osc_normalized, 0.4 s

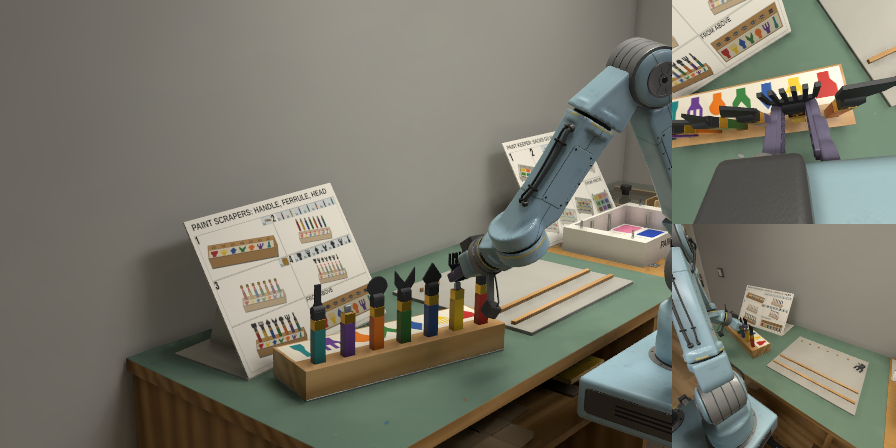R 395 293 1014, 79 -22 -58, -27 -96 0, 21. Base. Camera -519 1579 1526, 66 -70 -26, -73 -69 0

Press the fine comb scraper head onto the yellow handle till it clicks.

[0.003, -0.001, -0.066, 0.000, 0.000, 0.000, 0.99, 0.000, 0.000, 0.000]
